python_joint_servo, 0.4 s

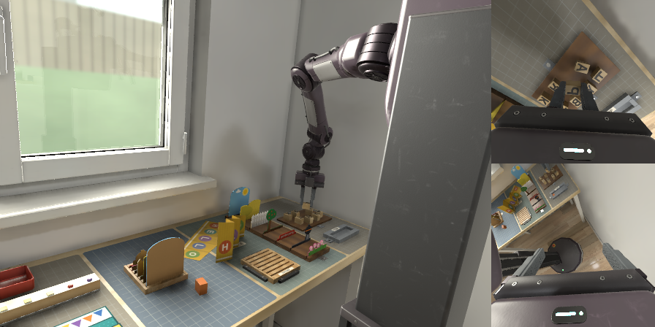R joints -12 129 26 133 -28 42 -72, 373 -113 470, 0 54 -84, 93 -31 -19, 110. L joints 72 76 -122 65 -42 15 -50, 344 613 67, 0 0 -100, 68 -73 0, 27. Torso joints 867. Base. Camera -612 -185 486, 60 76 -23, 79 -60 9
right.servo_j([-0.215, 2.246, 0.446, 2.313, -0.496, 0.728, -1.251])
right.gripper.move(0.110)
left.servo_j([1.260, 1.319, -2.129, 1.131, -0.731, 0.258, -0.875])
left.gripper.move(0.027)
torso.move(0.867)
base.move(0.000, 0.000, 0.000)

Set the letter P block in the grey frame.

left.servo_j([1.173, 1.329, -1.945, 1.270, -0.810, 0.113, -0.060])
left.gripper.move(0.016)
